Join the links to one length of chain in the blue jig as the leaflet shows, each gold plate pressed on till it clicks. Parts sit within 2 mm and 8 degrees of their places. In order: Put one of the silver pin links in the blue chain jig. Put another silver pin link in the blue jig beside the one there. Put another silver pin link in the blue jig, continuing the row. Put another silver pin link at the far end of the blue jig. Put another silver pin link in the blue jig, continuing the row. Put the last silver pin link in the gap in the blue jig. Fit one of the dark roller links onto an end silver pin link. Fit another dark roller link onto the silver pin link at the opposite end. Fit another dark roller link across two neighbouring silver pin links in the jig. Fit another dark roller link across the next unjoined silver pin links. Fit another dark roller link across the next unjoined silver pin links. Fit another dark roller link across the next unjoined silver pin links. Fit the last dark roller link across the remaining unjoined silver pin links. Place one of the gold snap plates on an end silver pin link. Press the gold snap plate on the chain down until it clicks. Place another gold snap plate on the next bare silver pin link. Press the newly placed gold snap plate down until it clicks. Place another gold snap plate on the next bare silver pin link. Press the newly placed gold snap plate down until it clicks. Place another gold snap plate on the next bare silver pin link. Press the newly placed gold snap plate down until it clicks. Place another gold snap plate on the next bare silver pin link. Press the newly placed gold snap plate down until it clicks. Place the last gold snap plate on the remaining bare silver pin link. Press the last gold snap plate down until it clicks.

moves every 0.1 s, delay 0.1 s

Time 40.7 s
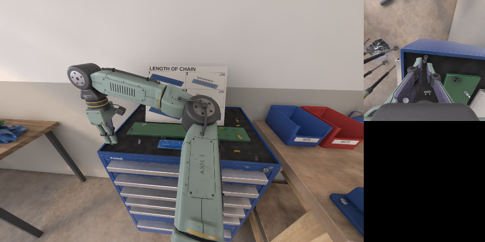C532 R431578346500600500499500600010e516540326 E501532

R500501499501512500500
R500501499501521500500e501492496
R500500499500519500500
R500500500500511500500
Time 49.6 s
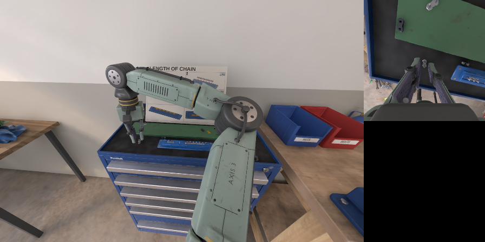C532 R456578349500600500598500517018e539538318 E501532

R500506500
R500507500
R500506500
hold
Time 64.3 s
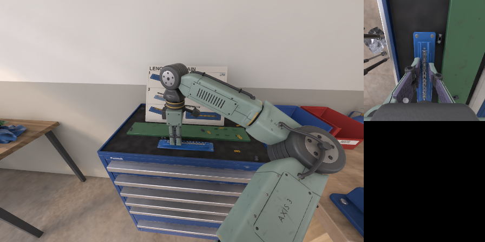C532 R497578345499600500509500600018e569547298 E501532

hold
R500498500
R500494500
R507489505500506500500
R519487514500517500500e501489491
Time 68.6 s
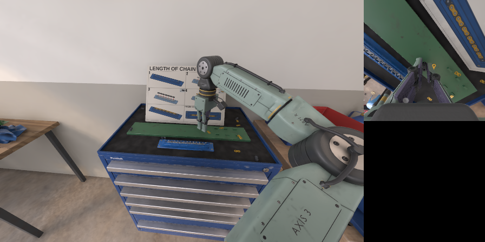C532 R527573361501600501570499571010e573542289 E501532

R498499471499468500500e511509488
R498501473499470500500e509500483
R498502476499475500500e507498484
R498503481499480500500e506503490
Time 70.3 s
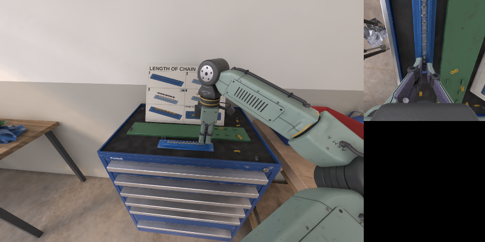C532 R525574342500600500509500600010e581546279 E501532

R500506500
R500507500
R500507500
R500505500
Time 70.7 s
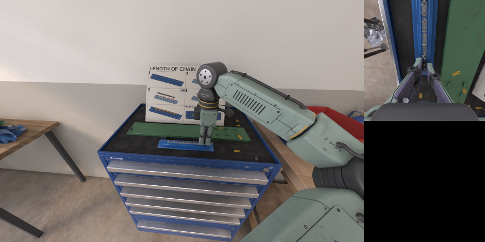C532 R526577342501600499509501600010e581547279 E501532

R500503500
hold
hold
R500501500499500500510
R500501500499500500508
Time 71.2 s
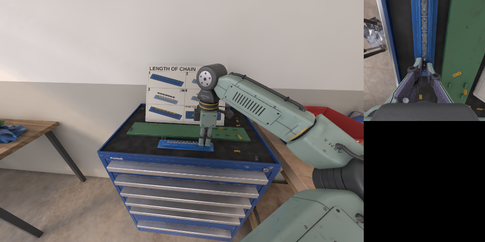C532 R526578343501600500509500600010e581548279 E501532

hold
hold
hold
hold
R500499500
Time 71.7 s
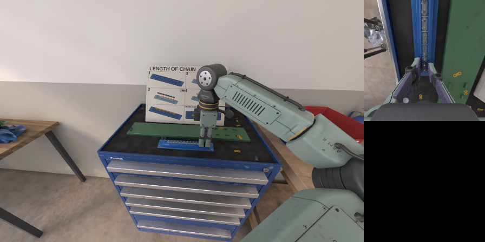C532 R526578342501600499509501600018e581548280 E501532

R500495500
R505490499501496500500e499491493
R514485496501489500500e501486483
R525485492500481500500e505493479
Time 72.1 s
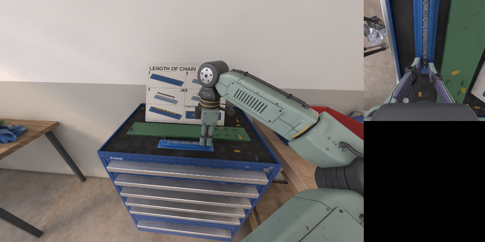C532 R527575342501600499505500600018e581546278 E501532

R534491490500474501500e508498475
R539496490500470501500e509498470
R540498489500470500500e508499470
R539500488500469499500e506499470
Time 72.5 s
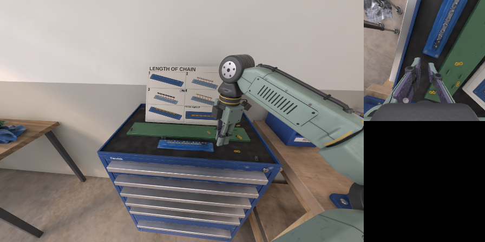C532 R542571338500600500467500594018e584544267 E501532

R540502488500468500500e505499470
R539503488500469500500e505503474
R539505489500470500500e504504476
R538508490500471500500e503504478
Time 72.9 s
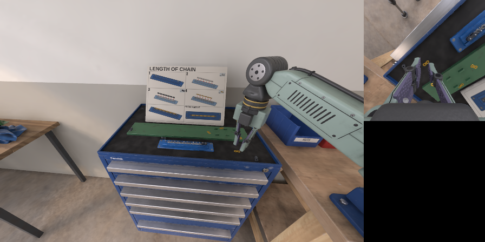C532 R559572333500600500428500569018e587545255 E501532

R533510490500474500500e501501479
R525512492500480500500e501501483
R515511496500488499500e502504490
R507509499500494499500e502504497
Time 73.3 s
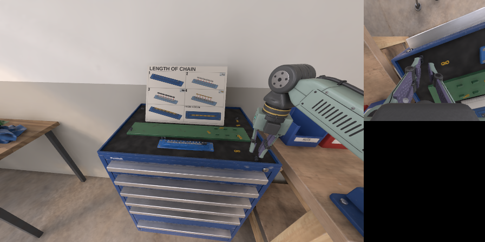C532 R572577329499600500409499542018e587546246 E501532

R502505499
hold
R500500500
hold
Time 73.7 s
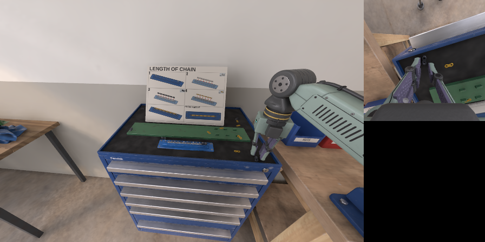C532 R573579329500600500408500539018e588547245 E501532

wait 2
R500502500500499500500
R500505501
R500506501500499500500
R500506500
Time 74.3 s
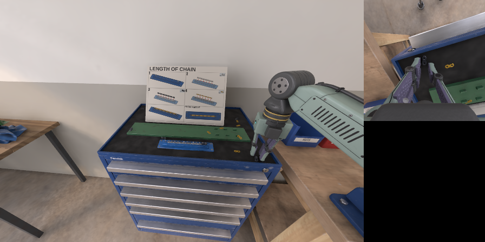C532 R573580329500600500407500538018e588548245 E501532

R500505500
R500503500
R500502500
hold
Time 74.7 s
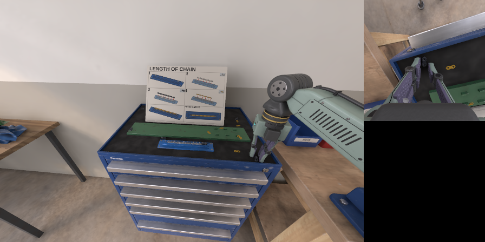C532 R573582329500600500407500538018e589549245 E501532

hold
hold
R500500500500500500482
hold
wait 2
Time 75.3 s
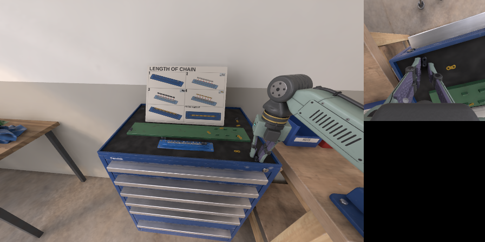C532 R573582329500600500407500538014e589549245 E501532

hold
hold
hold
hold
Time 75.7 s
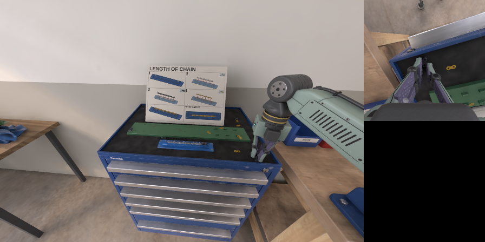C532 R573582329500600500407500538010e589549245 E501532

R500497500
R500494500
R494488501500503500500
R482482504500508500500e493483507
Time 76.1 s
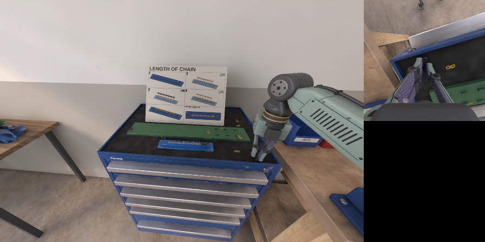C532 R573581329500600500407500538010e589549245 E501532

R469481507500513500500
R458485509500518500500e494488520
R452490510500521500500e496495526
R450494510500522501500e495496529
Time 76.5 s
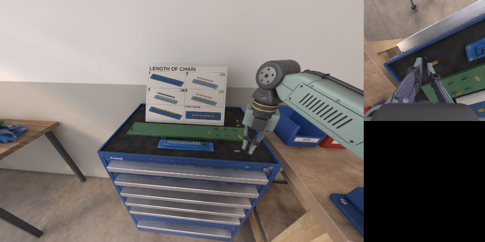C532 R561573332501600500416500554010e586542250 E501532

R449495510500523501500e493495530
R450496510500523501500e492494531
R449498510500523500500e490496535
R448499510500523500500e488495535
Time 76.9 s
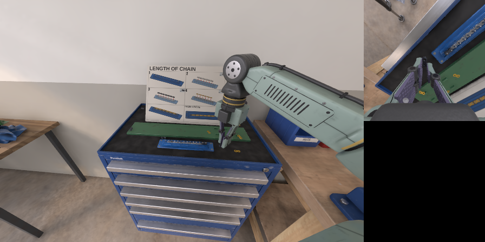C532 R539571336500600500438500579010e583540263 E501532

R450500510500523501500e483487529
R450500511500524501500e481486529
R449501511500524501500e480493534
R450503511501523500500e480500538
